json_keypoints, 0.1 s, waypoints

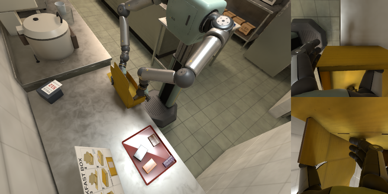R 522 -85 842, 61 62 -50, -79 55 -27, 56, tips 0 -39 145, 23 33 144, 0 34 146, -23 34 146. L 433 124 821, 6 8 -100, 100 -8 6, 98, tips 0 58 145, 23 -58 147, 0 -58 147, -23 -58 147. Base. Camera 868 598 1780, -42 -41 -81, -82 55 15
{"right": {"points": [449.1, -159.9, 901.5, 551.5, -106.3, 851.8, 491.9, -64.5, 831.6], "thumb": [0.0, -39.4, 144.7], "index": [23.0, 32.9, 144.0], "middle": [0.0, 33.8, 146.3], "ring": [-23.0, 33.8, 146.3]}, "left": {"points": [425.4, 114.6, 940.6, 491.9, 119.2, 824.6, 374.1, 128.5, 817.9], "thumb": [0.0, 58.1, 145.0], "index": [23.0, -57.8, 147.0], "middle": [0.0, -58.0, 146.8], "ring": [-23.0, -58.1, 146.9]}, "base": [0.0, 0.0, 0.000]}

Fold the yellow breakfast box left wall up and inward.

{"right": {"points": [446.2, -167.2, 883.8, 548.6, -116.5, 831.8, 491.0, -76.2, 809.8], "thumb": [0.0, -36.0, 143.9], "index": [23.0, 34.9, 146.0], "middle": [0.0, 34.0, 146.3], "ring": [-23.0, 34.0, 146.3]}, "left": {"points": [430.4, 129.1, 937.0, 491.5, 134.1, 819.0, 377.0, 138.0, 815.5], "thumb": [0.0, 54.0, 146.3], "index": [23.0, -58.0, 147.0], "middle": [0.0, -57.9, 147.0], "ring": [-23.0, -56.6, 147.3]}, "base": [0.4, 0.0, 0.000]}
